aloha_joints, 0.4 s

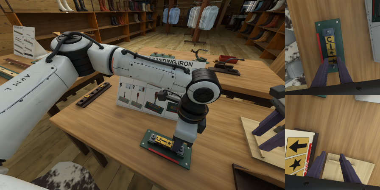R joints 96 60 -85 103 -84 99 -44, 450 -309 99, 0 0 -100, 100 -5 0, 45. L joints 104 7 -98 100 102 -82 -7, 366 -37 60, 0 0 -100, 99 -13 0, 26. Torso joints 242. Base. Head 18 39. Camera 152 26 443, 74 24 -63, 31 -95 0
[1.810, 0.126, -1.709, 1.748, 1.786, -1.426, -0.115, 0.20, 1.681, 1.041, -1.489, 1.791, -1.475, 1.733, -0.764, 0.36, 0.242, 0.000, 0.000, 0.000, 0.314, 0.680]

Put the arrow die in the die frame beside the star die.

[1.783, 0.116, -1.732, 1.744, 1.758, -1.411, -0.109, 0.14, 1.681, 1.042, -1.489, 1.792, -1.475, 1.733, -0.764, 0.36, 0.242, 0.000, 0.000, 0.000, 0.313, 0.680]
